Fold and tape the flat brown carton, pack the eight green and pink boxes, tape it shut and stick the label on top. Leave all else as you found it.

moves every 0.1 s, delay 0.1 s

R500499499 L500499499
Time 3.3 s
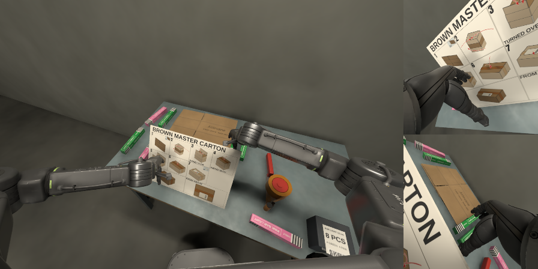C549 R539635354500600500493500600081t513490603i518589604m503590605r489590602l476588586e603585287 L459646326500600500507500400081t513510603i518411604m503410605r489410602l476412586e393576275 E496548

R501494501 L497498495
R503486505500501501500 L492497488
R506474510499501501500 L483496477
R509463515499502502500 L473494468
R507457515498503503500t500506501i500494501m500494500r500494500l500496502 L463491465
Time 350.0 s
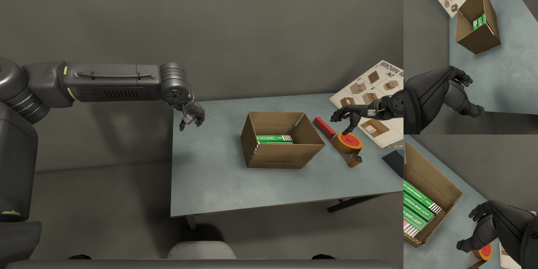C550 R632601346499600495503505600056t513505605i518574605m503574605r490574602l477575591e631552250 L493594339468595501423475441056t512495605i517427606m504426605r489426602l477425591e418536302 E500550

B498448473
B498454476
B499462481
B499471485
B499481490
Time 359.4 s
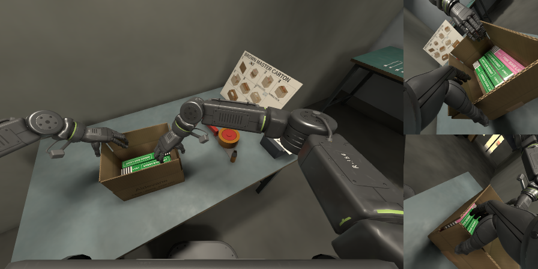C550 R477615321497600506414500449070t513498605i518580605m503581605r490581602l477581589e567568308 L420615328499600503411500454081t512510603i517414605m504410605r489410602l476412586e376552250 E500550

R502500493500483500500e489500501 L500500506500486500500
R500500494500488500500e491498501 L501500505500489500500
R496500495500493500500 L506499504
R490500494500497500500 L512498504l497501501
R486500494500502500500 L514497504l496501501
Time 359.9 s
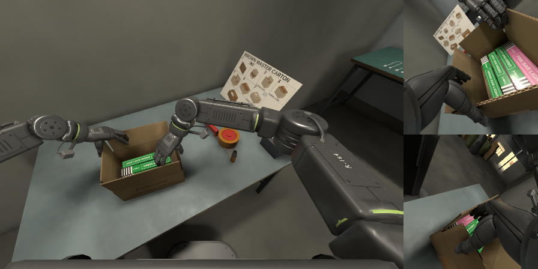C550 R476615318495600505429500430070t513498605i517580605m503581605r490581602l477581589e562568309 L420616331498600503422501438081t512511603i517414605m504410605r490410602l479412585e376552250 E500550

R484501495500507500500i501501500r500498500l500498501 L514497503500501500500
R483503497500513500500t499506501i501498500m500498500r500494500l500495502 L513498502500504500500t501499500
R482504499501518501500t499513501i500495500m500497500 L514498501500507500500t502499501l497498499
R481506500501521501500t499517502i500493501m500496500 L515499500500509500500t502498501
R482508500500522501500 L516499500500510500500
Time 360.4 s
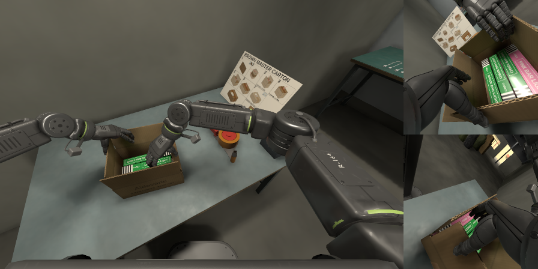C550 R469616317496600506420501440070t514496604i518577606m503579605r490576602l477577591e559569309 L426615332498600503420501441081t512512602i517414605m504410605r489410602l476414587e377552254 E500550

R484511501500522501500t499516501i500496500m500497500r500498500l500498500e494498501 L518501500500512501500l499498499
R486513500500520501500t499507500i500501499m500499500e495501500 L521502499500514501500t502495502
R488517499500513501500t499505500e492505499 L524506499500516500500t502495502l500499499
R491521497m500501500 L527509499500517500500t502494502l502500500
R494524497t500504500i500501500 L527514502500513500500t503493503
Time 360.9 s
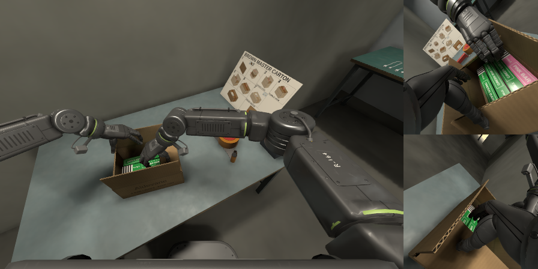C550 R463621318498600507406501466059t513503605i518573606m503576605r490574602l477574591e556569309 L433616333499600504410500457081t512514602i517414605m504410605r489410602l475412586e379553260 E500550

R497524498 L525518504t503491503e511503525
R499518499t501507500i500497500m500497500r500497500l500498501 L522522505t503489504
R501511499t501507500i500496500 L518524504t502487505
Rt501509500i500495500m500496500r500497500l500497500 L512524502t501487505
Rt501511499i500495500m500496500r500497500l500497500 L508522501t501488504
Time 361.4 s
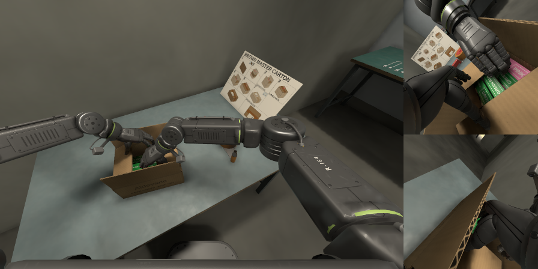C550 R460629317498600507406501467054t512506605i518572605m503574605r490571602l477573592e554573308 L443624334499600503406500467081t514514602i517413605m504410605r489410602l476412585e383555269 E500550

Rt501512499i500494500m500495500 L504519500
Rt501512498i500493499m500494499l500499500 L502515499t500491502
Rt500498500i500501500m500497500 L501512499t500493502
L502512499t499495501
L502512499t499497500
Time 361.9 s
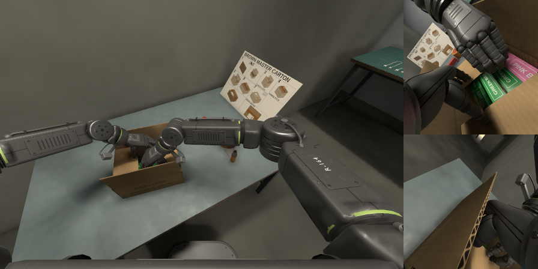C550 R460630317498600507406500467035t513518604i518564605m503567605r490569602l477570592e554573308 L444632335499600504406500467081t514506605i517413605m504410605r489410602l476412585e384558272 E500550

L502512499t499498500m500501500
L501509499t499500500
Lt499501500
Lt499501500
Lt499502499
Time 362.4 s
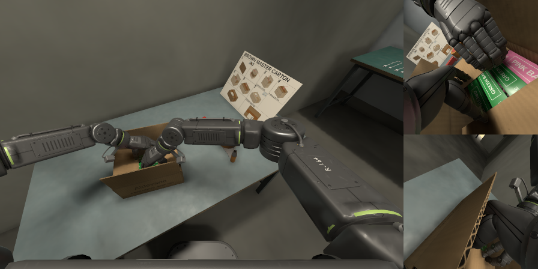C550 R460630317498600507406500467043t512512605i518568605m503568605r490569602l477570592e554574308 L445635335500600504406501467081t513506605i517413605m503410604r489410602l476412585e385559273 E500550

Lt499503499m500501501
Lt499504499
Lt499504499m499501502
Lt499504499
Lt500504499
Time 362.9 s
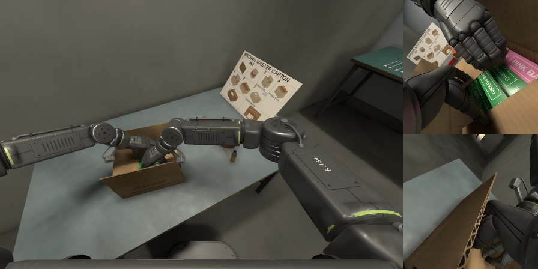C550 R460630317498600507406500467043t512512605i518568605m503568605r490569602l477570592e554574308 L445635335500600505406502467081t512508604i517412605m504410605r489410602l476412585e385559273 E500550

Rt500501500i500499500m500499500r500499500l500499500
R502492500t500505500i500495500m500495500r500495500l500495500
R503482501 Lt500504498
R505466501t500505500i500495500m500495500r500495500l500496500
R507453500500501500500t500504500i500494500m500495500r500495500l500496500e509472507
R508444494500507502500t500504500i500494500m500495500r500495500l500495500 Lt501503499
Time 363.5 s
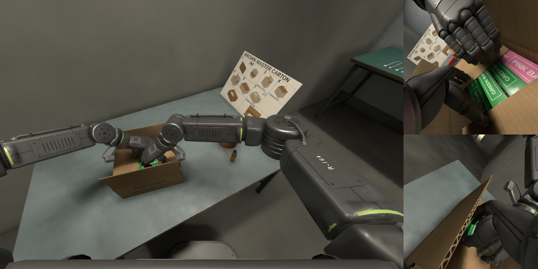C550 R461624318498600507406500467034t512516605i518563606m503562605r490564602l477565592e555571309 L445635335501600505406502467081t512511603i517412605m503410605r489410602l476412585e385560273 E500550

R508442487500515506500t500504500i500494500m500495500r500495500l500495500 Lt501502499
R506453481500523509500t500505500i500494500m500495500r500495500l500495500 Lt501500500
R502468478500526511500t500505500i500494500m500495500r500495500l500495500 Lt501499501
R498483478499527512500t500505500i500494500m500495500r500495500l500495500 Lt501497502
R495492479499528512500t500505500i500494500m500495500r500495500l500495500 Lt502496501
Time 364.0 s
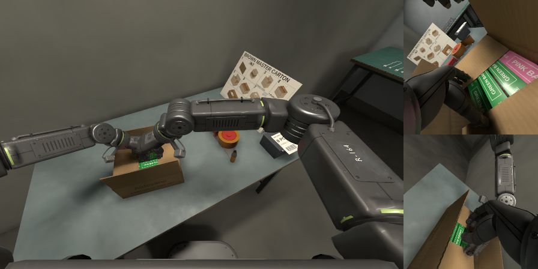C550 R463603313491599509401492490019t512523605i518553606m503555605r490556602l477557592e564559311 L445635335501600505406502467081t512512602i517412605m503410605r489410602l476412585e385560273 E500550

R494498478499528512500t500505500i500494500m500495500r500495500l500494500 Lt502496501
R493499478500528512500t500505500i500494500m500495500r500495500l500494500
R493501479500528513500t500506500i500494500m500495500r500495500l500494500
R494503481500528512500t500506500m500495500r500495500l501494500 Lt501497501
R494510485500526511500t500506500i500497499m500495500r500495500 Lt501497501
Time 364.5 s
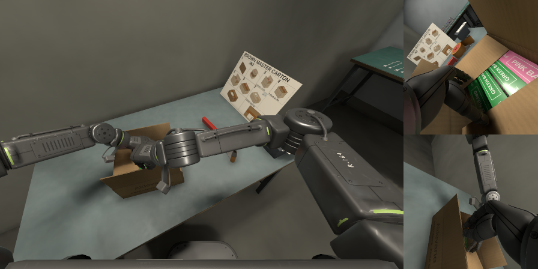C550 R460601303479597515408475531003t513530605i518545606m503547605r490548602l476548592e564569309 L445635335500600505406502467081t513509603i517412605m503410605r489410602l476412585e385560273 E500550

R494518488500521509500t500503499i500498499m500499499r500496500 Lt501496501
R494527493500516507500t501507498i500497499m500498499
R496531499500511505500t501506498i500499499
R496525506500507503500t501507498i500498499m500498500e497517491 Lm500502501
R496515514i500498499e499505497 Lt500498500
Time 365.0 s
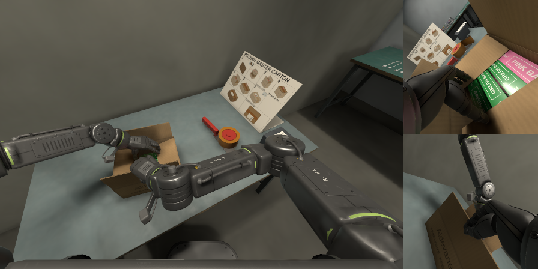C550 R457610299472593522426464557000t512534605i518541605m503542605r490542602l477544592e558586303 L445635335500600505406502467081t513507604i517412605m503410605r489410602l476412585e385560273 E500550

R495506519t501506498e499497502
R495502521t501505499i500499500e500495503 Lt500500499
R495502522e500494503
R495502522t501504499i500501500l499501500e500495503
R495505522e499496502
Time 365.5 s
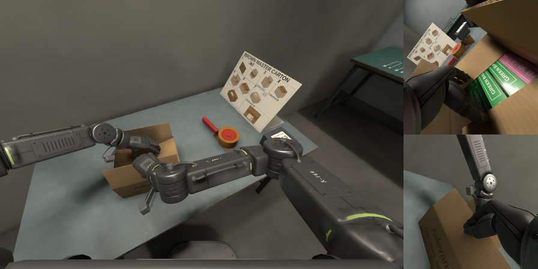C550 R455614306472593523428463559000t512534605i518541605m503542605r490539601l478543591e557587303 L445635336500600505406502467081t513507603i517412605m503410605r489410602l476412585e385560273 E500550

R495508521e499498501
R496511519e499500500
R497513517e499502499 L500504499t500496502i500501500m500503500r500501500l500501501
R498511513e500502499 L500498499t499488502i500505500m500506500r500505500l500504502
Re500501499 L500489500t499490501
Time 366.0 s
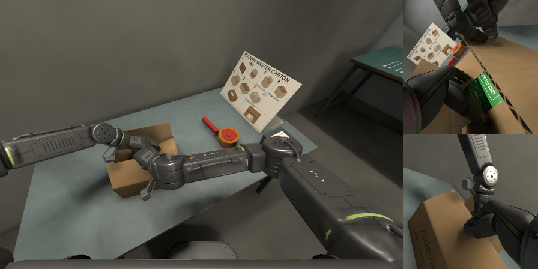C550 R452617314472593523428463559000t512534605i518541605m503541604r491537600l478544591e557586303 L445635336500600505406502467081t513507603i517413605m503410605r489410602l476412586e385560273 E500550

Rm500501501 L500479501m500506500r500504500
L500471500t500496500i501498499m500506500r500504500
L500468500t500495500m500506500r500504500
L500467501t500495500i500494498m500506500r500504500l500504502
L500466501t500495500i500492498m500506500r500504500l500509504
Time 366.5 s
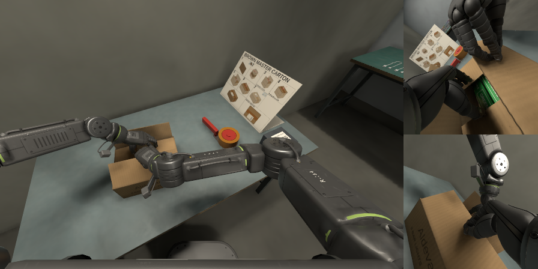C550 R452619316472593523428463559000t512533605i518541605m504540604r490538600l477544591e557587303 L444626336499600504406501467064t512496604i518421607m503420605r490418602l477416587e384556271 E500550

L500466501t500495500m500505500r500504500l500513504
L500468501t500495500m500505500r500504500l500511502
L499471502501499500500t500496500m500505500r500504500
L499474503502497500500t500496500m500505500r500504500l500505500
L499477503503495500500m500505500r500504500l500506500
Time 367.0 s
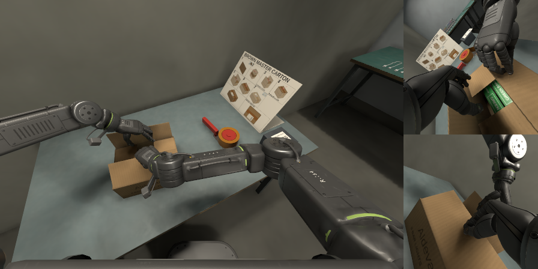C550 R452619316472593523428463559000t512533605i518541605m504540604r490538600l477544591e557587303 L444612336499600504406501467056t513489604i518413605m503428605r490424602l477430592e382552269 E500550

Re500501500 L498478504504493500500t500497500m500505500r500504500l500506500e497491494
L497479505504492500500t500497500m500505500r500505500l500505500
L496482508505492500500m500505500r500505500l500505500
L496485511506492500500t500497500m500505500r500505500l500505500
L495490513506492500500m500504500r500505500l500505500
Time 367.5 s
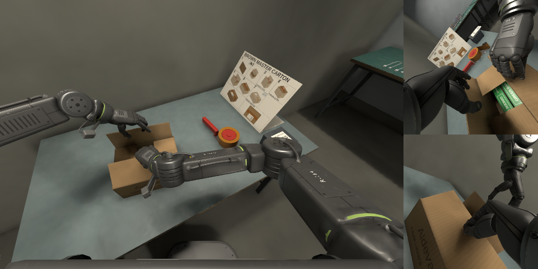C550 R452619316472593523428463559000t512533605i518541605m504540604r490538600l477544591e557587303 L443603339498600510410503457048t513485604i518413605m503436605r490431602l477439592e381549266 E500550

L495494515505492500500t500497500m500504500r500505500l500505500
L496498516505492500500t500497500m500504500r500505500l500505500
L496500517505492500500t500497500m500504500r500506500l500505500
L496501517505492500500t500497500m500504500r500506500l500505500
L496500517505493500500t500497500m500504500r500506500l500505500
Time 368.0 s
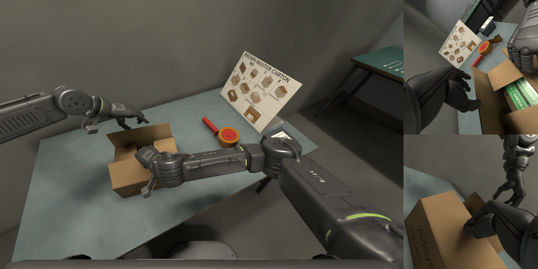C550 R452619316472593523428463559000t512534605i518541605m504540604r490538600l477544591e557587303 L440600346497598517415507447041t513481604i518413605m503442605r490439602l477447592e381549266 E500550

L496500517505493500500t500497500m500504500r500506500l500505500
L496500517505493500500t500497500m500504500r500506500l500505500
L496501517505492500500t500497500m500504500r500506500l500505500
L496502517505492500500t500497500m500505500r500506500
L497506514505493500500t500497500m500505500r500506500
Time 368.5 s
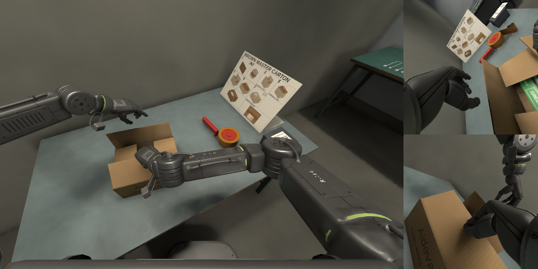C550 R452619316472593523428463559000t512534605i518541605m504540604r490538600l477544591e557587303 L438600354495597524422511439033t513476604i518413605m503449605r490449603l477454592e382549269 E500550

L497511510504494500500t500497500m500505500r500506500
R501501500 L498516505503496500500t500496500m500505500r500505499e501503504
L499519501502497500500t500496500m500505500e501503503
Ri500499500 L500520498502498500500t500496500
L501521497502498500500t500496500r500501500
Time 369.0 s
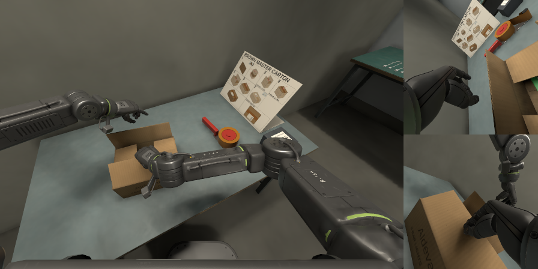C550 R452619316472593523428463559000t512534605i518541605m504540604r490538600l477544591e557587302 L436606359493596528427514433024t513471604i518413605m503456605r490457602l477456592e383550270 E500550

L502519494t500496500
Rt501505498i499498499 L503515489501498501500t500496500
L504508484t500496500
Rt501506498i499497499 L505502481t500499500i500501501m500501500r500489501l499492501
L506499479t500494497i500505501m500502499r500484500l500484500
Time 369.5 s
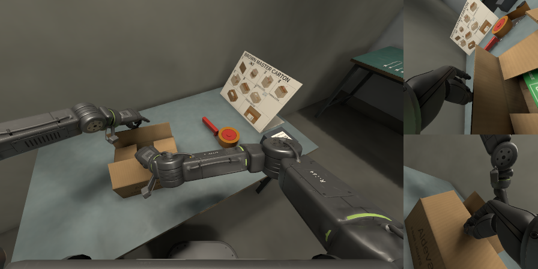C550 R452619316472593523428463559000t512535604i518542605m504541604r490538600l477544591e557587302 L437613355492595530429515431018t513466605i518413605m503458605r490458602l477456592e382553269 E500550

L507499478t501489495i500507502m500504498
L507501478t502489495i500507501
L508502478t501497499i500501500m501502499r500498500
L508505479t501504502i500497500m501501500
L507508479
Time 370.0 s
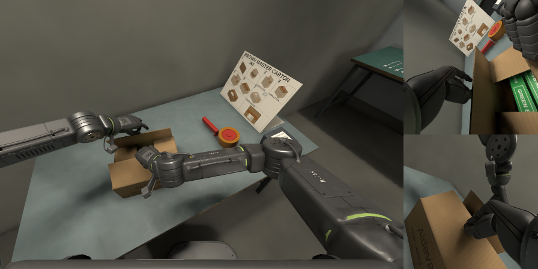C550 R452619316472593523428463559000t512535604i517542606m504541604r490538600l477544591e557587302 L439614347491595530429515431005t513457601i517421607m503458605r490442602l477441592e380554263 E500550

L505508484
Lt500503501m500501499
L502502495
hold
Rt501505498
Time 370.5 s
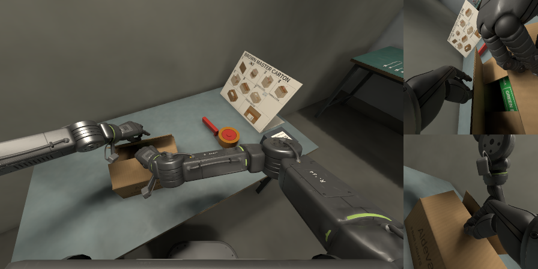C550 R452619316472593523428463559000t512535604i517542606m504541605r490538600l477544591e557587302 L441616341491595530429515431008t513459602i517419607m503458605r490442602l477440592e379555261 E500550

Ri500498499
hold
hold
L502505494
R501501500 L503509490
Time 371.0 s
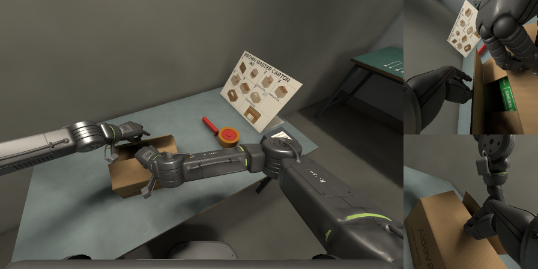C550 R452619316472593523428463559000t512534604i517541605m504541605r490538600l477544591e557587302 L441616341491595530429515431008t513459602i517419607m503458605r490442602l477440592e379555261 E500550

R501504502 L504512489
R500508504t501505498 L503513490
R499513506500500500500 L503516492t501499500i500501500m500503499
R499517506i501500500 L502520493t502495498i500503501m500504498
R500519505 L502521494
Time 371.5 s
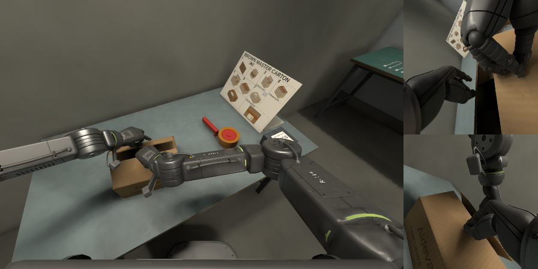C550 R452621317472593524428463559000t512534604i517541605m504541605r490539601l477544591e557588302 L442620338491595530429516431006t512457601i517420607m503458605r490442602l477440592e379557260 E500550

R500519503e499507496 L502520496
R501516500e500505497 L502516498t501499500m501504498
R501511498t501507498i499499499m500499499 L501511500
R503500495t502511497i499495498m500497499 L498500504
R506487490500500500500t502512496i499494497m500496498 L494487509
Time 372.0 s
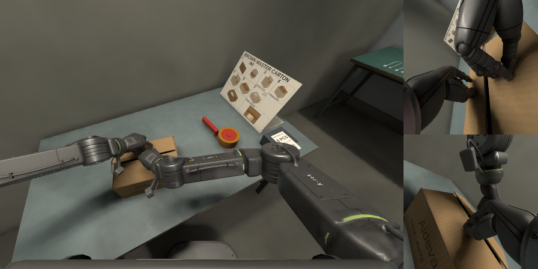C550 R451627318472593524428463559000t511536603i518541605m503542605r490542602l477544591e556590301 L442627337491595530429516431000t514454600i517422607m503460604r490442602l477440592e379559261 E500550

R512470484t503511496 L488471515
R518458481t503508497i499496498m501497498e514483509 L482459518500500500500
R528452487e523476511 L474452511
R537452496t503509497e532472510 L466451501
R543455505t503511496i499496498e539470507 L460455492
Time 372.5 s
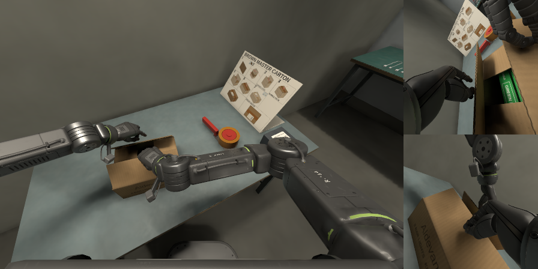C550 R457615313471593524429463559000t511537604i518540605m504542605r490542602l477544591e562585303 L436615342491595530429515431000t514453600i517422607m504461604r490442602l477440592e378554258 E500550

R543459510m500497499e543468505 L460460487t498510505i500496498m500497502r500505500l500505500
R537467510 L466468488
R528475508t503508498i499497499m500497499 L475477490i500498498r500505500l500505500
R517486504t502502499i500501500m500499499 L486487494i500502499r500505500l500505500
R508493502t502502499 Li500504500r500505500l500505500
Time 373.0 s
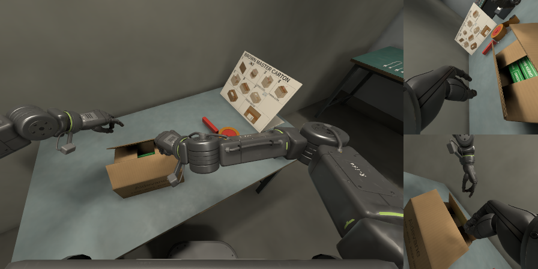C550 R473599316471593524428463559000t510537604i518540605m504542605r490542602l477544591e578574305 L420599338492595530429516431008t514460604i517419606m504460605r490447602l477445592e375551244 E500550

Rt501502499 Li500505500r500505500l500505500
R501499499t501503499 Li500505500r500505500l500505500
L501499499i500505500r500505500l500505500
Li500505500r500505500l500505500
Ri501500500 Li500505500
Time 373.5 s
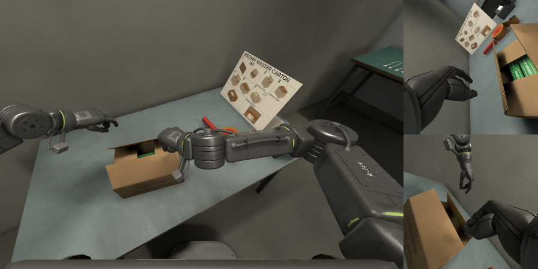C550 R475597317472593524428463559000t511535604i518541605m504543605r490542602l477544591e580573304 L418597337492595530429516431005t514461604i517426605m504460605r489455602l477453592e375551242 E500550

Rm500498500 Li500505500m500499500
Li500505500
R501499499 L501498499i500505500
R501495499t501502499i500501500m500499499e500496500 L501495499i500505500e500496501
R501490499e500491500 L501489499i500505500e500490501
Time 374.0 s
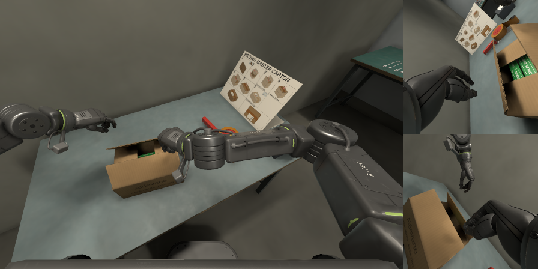C550 R475597317472593524428463559000t511535604i519540605m503542606r490542602l477544591e579573304 L418597337492595530429516431001t514461604i517434605m504460605r490458602l477456592e374551242 E500550

R501483499e500484500 L501483499i500505500e500483501
R501477499t501503499e500478500 L501477499i500505500e500478501
R501471499e500474501 L501472499i500505500e500475501
R501468499i500501500e499471501 L501468499i500505500e500474501
R501470499e500472501 L501470499i500505500e500474501
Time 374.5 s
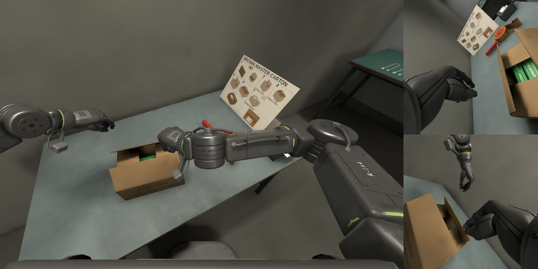C550 R475596317472593524428463559000t511535604i519540605m503542605r490542602l477544591e579572305 L418597337492595530429516431000t514461604i517442605m504460605r490458602l477456592e375551242 E500550

R501473499e500474500 L501472499i500505500e500474501
R501474499e500475500 L501474499i500505500e500474501
R501474499e500474500 L501474499i500505500e500474501
R501473499e500474500 L501473499i500505500e500474501
R501475498e500475500 L501474498i500506500e500474501
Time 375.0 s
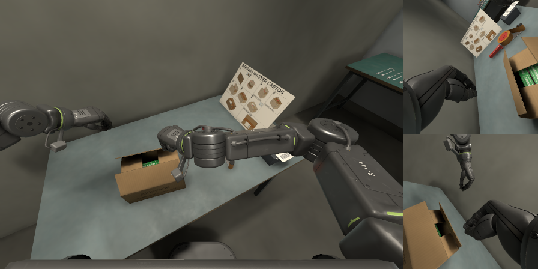C550 R475595317472593524428463559000t511535604i518540605m503542605r490542602l477544591e579572305 L418596338492595530429516431000t514461604i517450606m504460605r490458602l477456592e375551242 E500550

R501474498e500475500 L501474498i500506500e500474501
R501474499e500474500 L502474499t499501500i500506500e500474501
R501473499e500474500 L502473499t499497498i500503498e500474502
R501474499e500474500 L502474499t499497499i500502498e500474501
R501474499e500474500 L501473499e500474501
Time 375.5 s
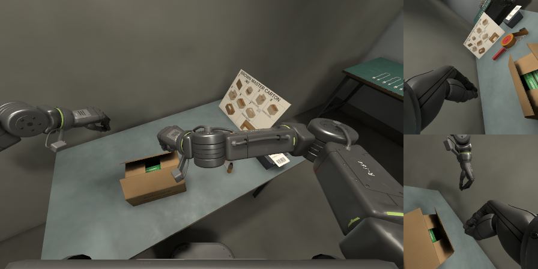C550 R475595317472593524428463559000t511535604i518540605m503542605r490542602l477544591e579572305 L419596337492595530429516431000t514463605i518455606m504459605r490458602l477456592e375551242 E500550

R501474499e500474500 L501473499t500496499i500503499m500501500e500474501
R501474499e500474500 L501473499e500474501
R502474499e500474500 L501473499e500474501
R502474499t500503499e500475500 L501474499t499497499e500474501
R501477499e500476499 L501477498m500500499e500474501
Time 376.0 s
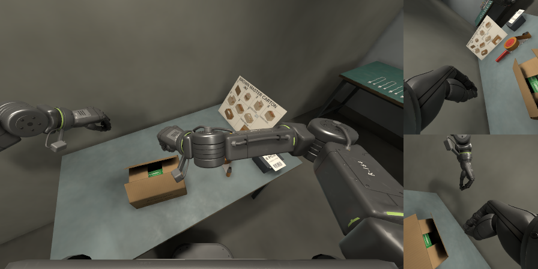C550 R475596317472593524428463559000t511535604i518540605m503542605r490542602l477544591e579572305 L418596337492595530429516431000t514462604i518453606m504460605r490458602l477456592e375551242 E500550

R501482498e500480499 L501481499e500476502
R501488498e500487499 L501488498e500484502
Re500493500 Lt500496498
hold
hold
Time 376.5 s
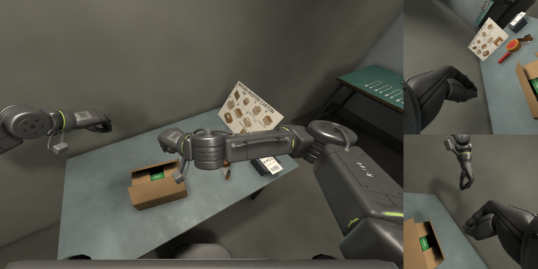C550 R475598317472593524428463559000t510535604i518540605m503542605r490542602l477544591e579573304 L418598337492595530429516431000t514462604i518453606m504459604r490458602l477456592e375551242 E500550

R501499499
L502499499
hold
B500500502
B501500507
B501500515
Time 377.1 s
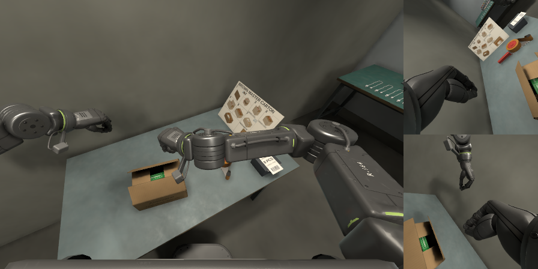C550 R475597317472593524428463559000t510535604i518540605m503542605r490542602l477544591e579573304 L419597337492595530429516431000t514462604i518453606m504459604r490458602l477456592e375551242 E500550

B502499524
B503499533
B504499541
B504499548
B505499554
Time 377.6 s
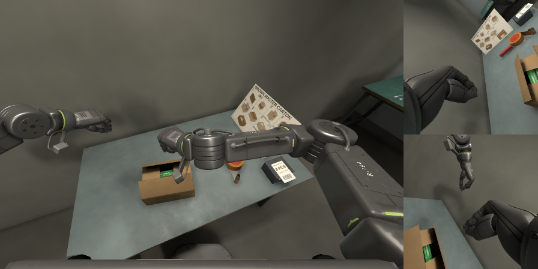C550 R475597317472593524428463559000t510535604i518540605m503542605r490542602l477544591e581573303 L418597337492595530429516431000t514462604i518453606m504459604r490458602l477456592e375551244 E500550

B505499561
B506498566
B506498571
B506499575
B507499578
